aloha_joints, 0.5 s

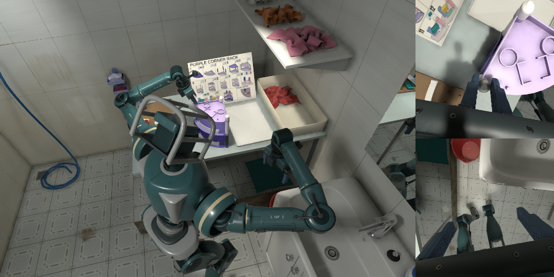R joints 107 52 -85 116 -72 102 -104, 381 -202 227, 0 0 -100, -18 -98 0, 110. L joints 116 83 -92 112 -83 92 16, 417 389 245, 32 -8 -94, -25 -97 0, 21. Torso joints 394. Base. Camera -224 -542 1165, 41 54 -74, 75 -66 -6
[2.027, 1.454, -1.613, 1.963, -1.452, 1.600, 0.275, 0.19, 1.864, 0.913, -1.484, 2.033, -1.263, 1.773, -1.807, 1.00, 0.394, 0.000, 0.000, 0.000]

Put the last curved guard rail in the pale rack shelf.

[2.023, 1.462, -1.612, 1.975, -1.459, 1.592, 0.278, 0.30, 1.864, 0.914, -1.485, 2.033, -1.264, 1.772, -1.807, 1.00, 0.394, 0.000, 0.000, 0.000]
